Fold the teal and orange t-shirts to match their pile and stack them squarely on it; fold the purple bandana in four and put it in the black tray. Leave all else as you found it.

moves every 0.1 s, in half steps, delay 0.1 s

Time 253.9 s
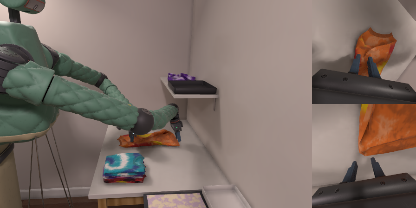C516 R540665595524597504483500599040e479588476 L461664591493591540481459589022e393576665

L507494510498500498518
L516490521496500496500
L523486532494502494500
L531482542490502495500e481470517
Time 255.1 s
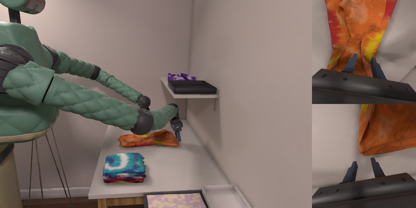C516 R540665595524597504483500599040e480588476 L488658624508598518483483597040e379562674

L561498565493506490500
L561500563493504490500
L561504563493504492500
L563504563493506492500
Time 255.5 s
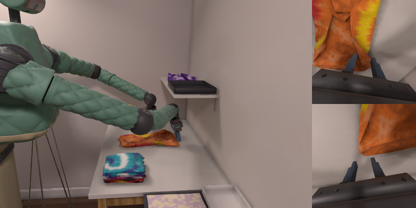C516 R540665595524597504483500599040e480588476 L502658639515598512486490598040e381561674

L565508561493506490500
L565510559493506490500
L556510550495506492500e541516483
L547508540495504492500
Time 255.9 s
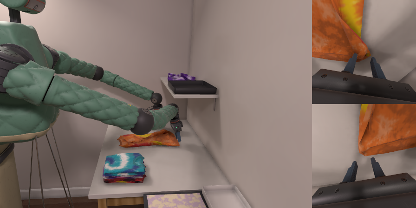C516 R540665595524597504483500599040e480588476 L515661653521598506490496599040e386564672

L536506529
L524502520498502496500
L511498509
hold
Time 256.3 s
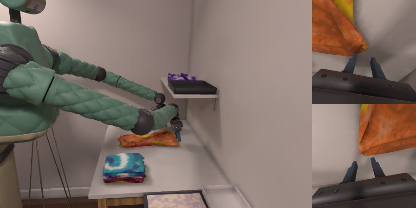C516 R540665595524597504483500599040e480588476 L521663658523597504491498600040e389565671

L498496496
hold
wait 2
R496498498500500500494 L496500496500500500503
R494502498 L494504496
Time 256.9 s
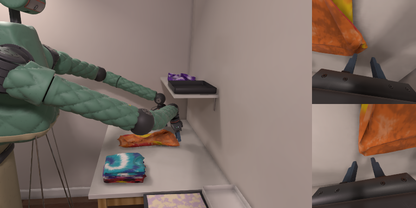C516 R540665595524597504483500599035e480588476 L521663658524597504491498600040e389565671

R492506499 L492506495
R492508499 L489510493500500500495
R490512499 L487516493
R490514499 L487518493
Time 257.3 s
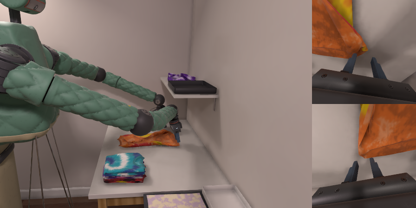C516 R538668595524597504483500599034e479590476 L519666657524597504491498600041e388566670

R490516499e478514530 L489520493
R494516496 L494520494
R494518496 L496522496
R498516498 L496520498
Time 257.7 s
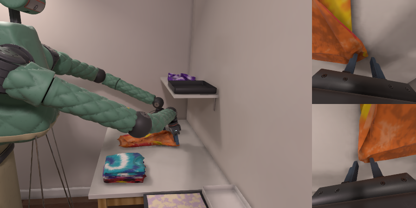C516 R537672595524597504483500599034e477592477 L518672656523597504491498600038e388568670

R498514498 L496518498
R498510498 L498514498
R498508498 L498510498
R498504498 L498504498
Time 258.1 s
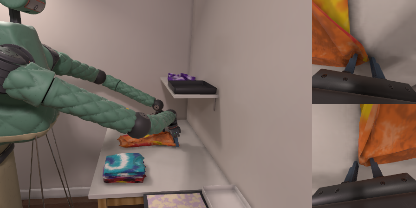C516 R537676595524597504483500599034e476593478 L518676656523597504491498600038e389570669

L498500498
hold
hold
R496498502500500500490 L499500492502500500486
R496498506 L499500486
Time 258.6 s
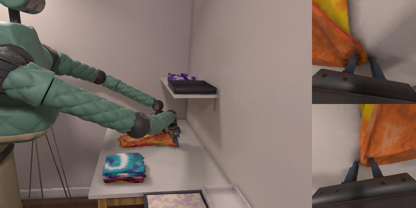C516 R537676595524597504483500599034e476593479 L518676656524597503491499600038e389571669

L499500488
L498500494500500500497
hold
hold
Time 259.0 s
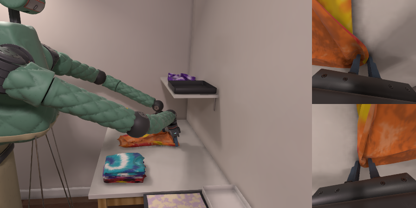C516 R537676597524597504483500598025e475593480 L518676655524597504491499600021e389571669

hold
hold
R498498502500500500490 L500500494502500500491
R496498506 L499500490
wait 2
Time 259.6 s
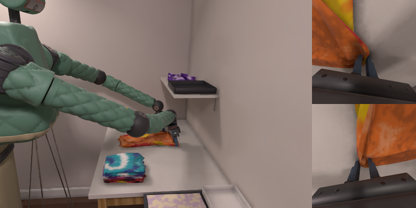C516 R536676598523597504483500598015e475593481 L518676654524597504491498600012e389571669

R498498498500500500497
hold
hold
hold
R498498500500500498494 L497500492500500500494
